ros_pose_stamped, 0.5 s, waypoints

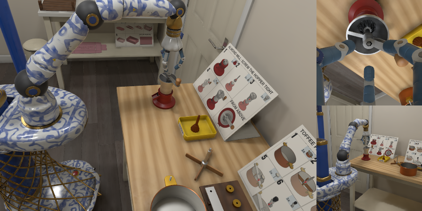R 579 227 219, 4 -5 -100, 56 -83 6, 46, tips 0 -31 146, 27 16 146, -27 15 147. Base. Camera 504 -674 788, 4 74 -67, 99 4 11
pose: {position: {x: 0.5790, y: 0.2275, z: 0.2193}, orientation: {x: 0.956, y: 0.293, z: 0.010, w: 0.028}}
gripper: {position: 0.0462}
thumb: {thumb_x: 0.0000, thumb_y: -0.0314, thumb_z: 0.1461}
index: {index_x: 0.0268, index_y: 0.0157, index_z: 0.1464}
middle: {middle_x: -0.0269, middle_y: 0.0153, middle_z: 0.1465}
base: {forward: 0.0000, left: 0.0000, turn_left: 0.000}

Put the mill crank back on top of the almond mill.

pose: {position: {x: 0.5192, y: 0.2012, z: 0.2942}, orientation: {x: 0.902, y: 0.418, z: 0.112, w: 0.013}}
gripper: {position: 0.0649}
thumb: {thumb_x: 0.0000, thumb_y: -0.0408, thumb_z: 0.1461}
index: {index_x: 0.0357, index_y: 0.0208, index_z: 0.1464}
middle: {middle_x: -0.0355, middle_y: 0.0207, middle_z: 0.1466}
